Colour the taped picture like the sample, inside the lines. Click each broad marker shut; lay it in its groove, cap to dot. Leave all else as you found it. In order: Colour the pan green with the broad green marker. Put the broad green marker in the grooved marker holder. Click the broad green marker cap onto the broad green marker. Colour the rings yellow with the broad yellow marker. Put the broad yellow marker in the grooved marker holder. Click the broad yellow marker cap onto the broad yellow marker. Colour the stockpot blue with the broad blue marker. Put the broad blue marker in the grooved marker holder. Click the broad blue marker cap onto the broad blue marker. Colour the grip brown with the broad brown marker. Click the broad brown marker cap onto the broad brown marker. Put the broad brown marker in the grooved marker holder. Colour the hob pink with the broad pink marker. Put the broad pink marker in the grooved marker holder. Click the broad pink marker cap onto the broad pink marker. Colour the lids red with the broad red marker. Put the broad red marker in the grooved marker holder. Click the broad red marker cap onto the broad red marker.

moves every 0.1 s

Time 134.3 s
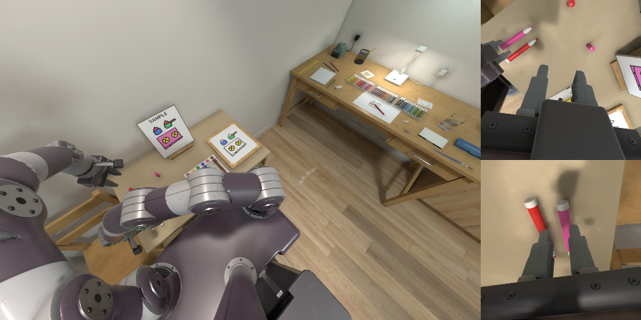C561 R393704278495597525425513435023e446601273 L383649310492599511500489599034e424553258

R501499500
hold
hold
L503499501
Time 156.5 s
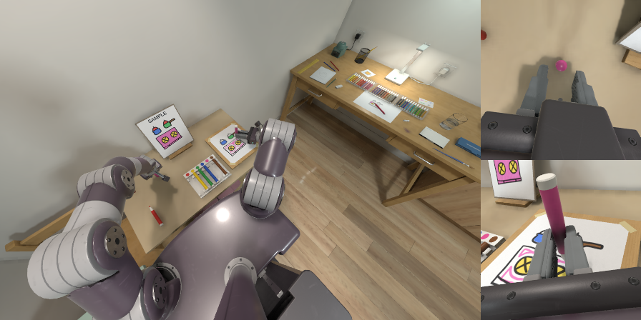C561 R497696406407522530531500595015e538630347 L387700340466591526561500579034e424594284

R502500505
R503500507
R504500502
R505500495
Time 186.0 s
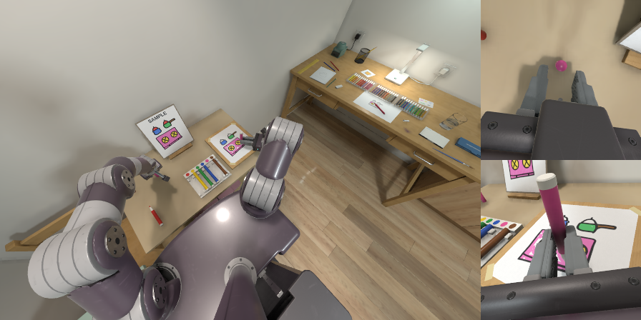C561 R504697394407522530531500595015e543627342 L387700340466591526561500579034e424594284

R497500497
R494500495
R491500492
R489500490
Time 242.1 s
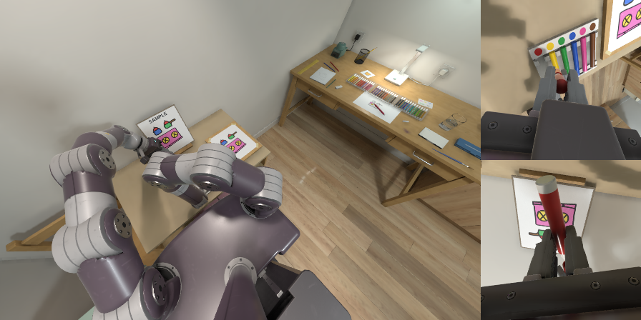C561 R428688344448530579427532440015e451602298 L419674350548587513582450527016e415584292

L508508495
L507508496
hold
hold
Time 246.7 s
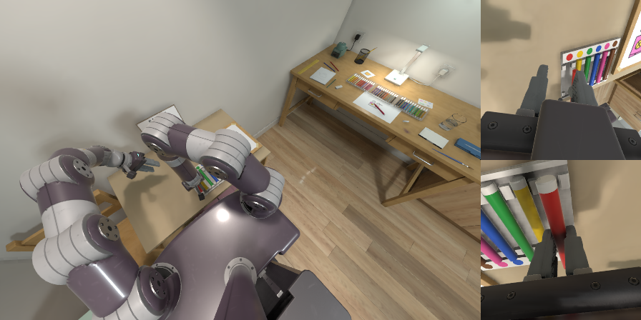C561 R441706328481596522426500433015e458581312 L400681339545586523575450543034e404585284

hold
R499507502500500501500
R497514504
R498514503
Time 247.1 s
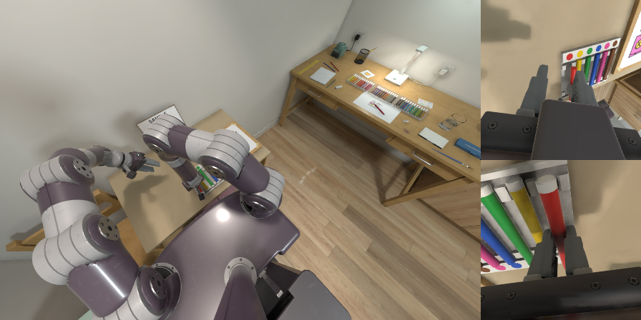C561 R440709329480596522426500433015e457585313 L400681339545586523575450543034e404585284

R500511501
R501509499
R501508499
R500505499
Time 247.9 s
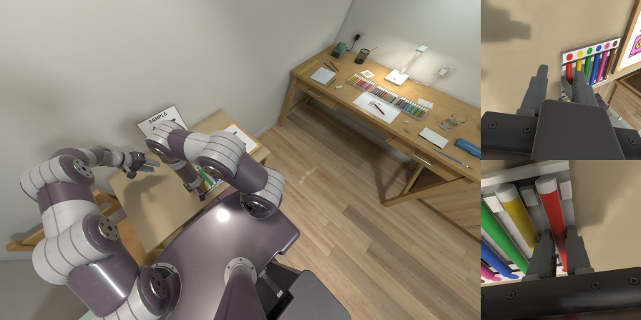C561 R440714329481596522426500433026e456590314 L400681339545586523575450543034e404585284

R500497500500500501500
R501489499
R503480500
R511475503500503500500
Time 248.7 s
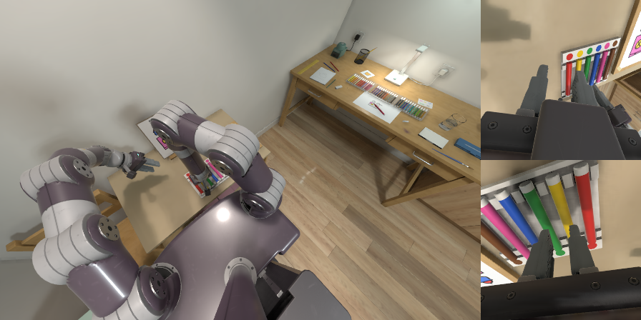C561 R454701334482596524418499443023e466576319 L400681339545586523575450543034e404585284

R550485518500517499500
R550485517500519499500
R550485517501520499500
R550485518501521499500
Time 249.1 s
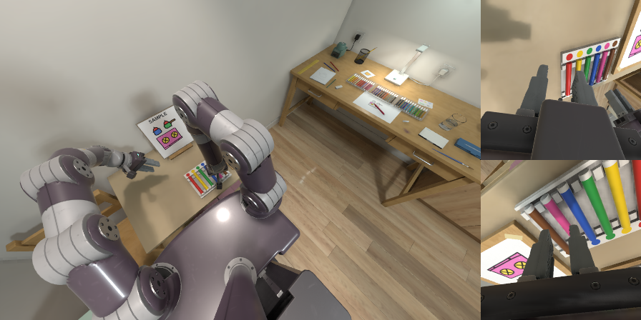C561 R475694342489596527406499467023e479570328 L400681339545586523575450543034e404585284

R550486518500522499500
R550486517500522499500
R550485517501523499500
R550485517501523499500
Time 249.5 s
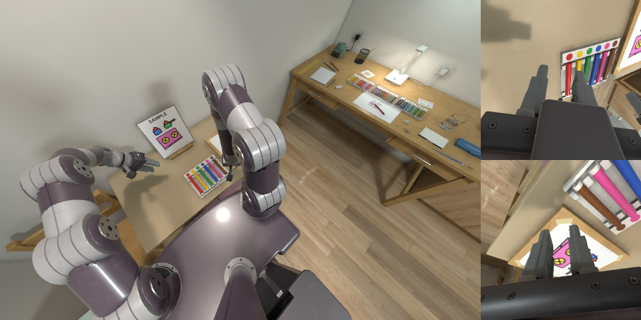C561 R496688350498596529400499499023e496563335 L399681339545586523575450543034e404585284

R550486516500523499500 L500499499
R545487514500521499500
R537489512500517499500
R522493507500510499500
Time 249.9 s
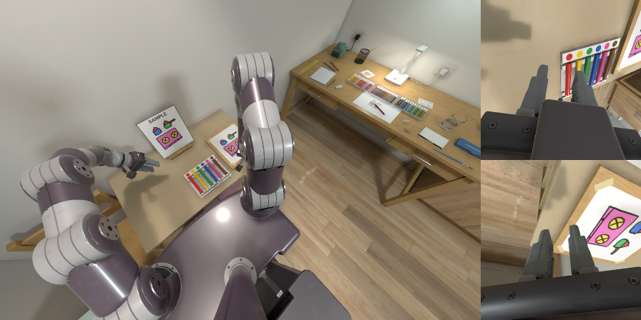C561 R514683357507596527404499528023e511558336 L399681339545586523575450543034e404585284

R508497502
hold
hold
hold
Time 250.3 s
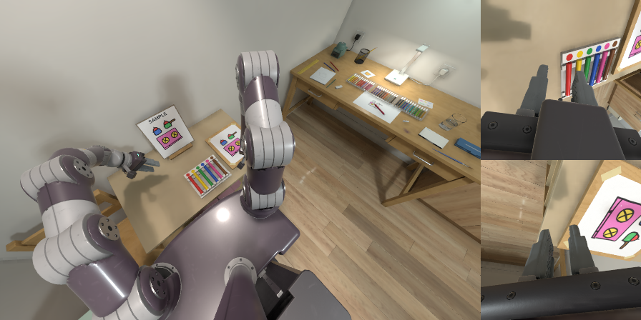C561 R517682357508596527405499531023e512557336 L399681340545586523575450543034e404585284

hold
hold
hold
hold
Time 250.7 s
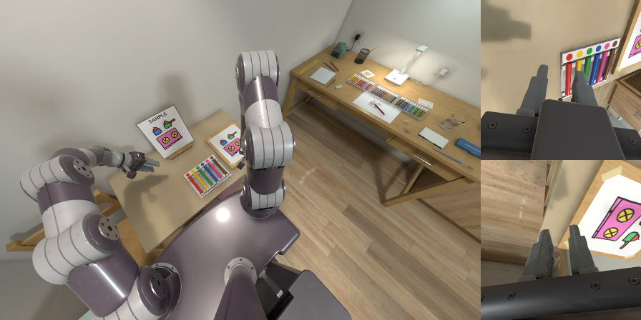C561 R517682357508596527405500531023e512557336 L399681339545586523575450543034e404585284

hold
hold
hold
hold
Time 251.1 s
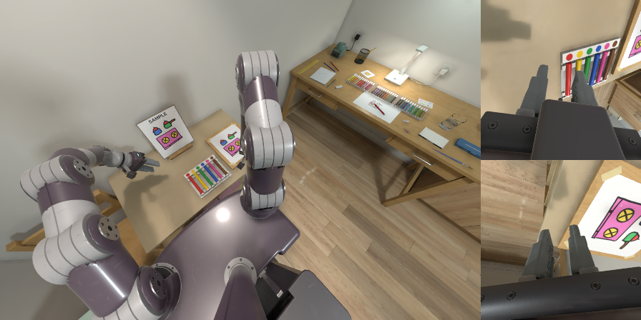C561 R517682357508596527405500531023e512558336 L399681339545586523575450543034e404585284

done
